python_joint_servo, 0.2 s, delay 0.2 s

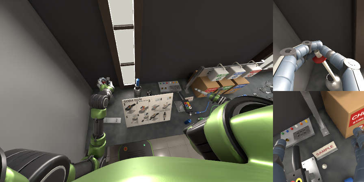R joints 73 19 84 76 -106 45, 429 -664 229, 79 -14 -59, -34 -91 -25, 126, tips 0 -75 146, 12 74 147, -12 74 147. L joints -17 -6 139 4 -69 75, 569 153 388, 92 32 -23, 20 -88 -43, 0, tips 0 10 145, 12 -1 142, -12 -12 146. Torso joints 764. Base. Camera 107 -11 897, 54 -9 -84, -17 -99 0
right.servo_j([1.281, 0.328, 1.471, 1.325, -1.857, 0.792])
right.gripper.move(0.126)
right.move_thumb(0.000, -0.075, 0.146)
right.move_index(0.012, 0.074, 0.147)
right.move_middle(-0.012, 0.074, 0.147)
left.servo_j([-0.289, -0.109, 2.418, 0.075, -1.209, 1.305])
left.gripper.move(0.000)
left.move_thumb(0.000, 0.010, 0.145)
left.move_index(0.012, -0.001, 0.142)
left.move_middle(-0.012, -0.012, 0.146)
torso.move(0.764)
base.move(0.000, 0.000, 0.000)

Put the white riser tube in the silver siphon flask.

right.servo_j([1.287, 0.328, 1.470, 1.328, -1.862, 0.790])
left.servo_j([-0.295, -0.114, 2.427, 0.068, -1.210, 1.309])
left.move_thumb(0.000, 0.000, 0.141)
left.move_index(0.012, 0.000, 0.142)
left.move_middle(-0.012, 0.005, 0.138)
base.move(0.031, 0.019, -0.011)
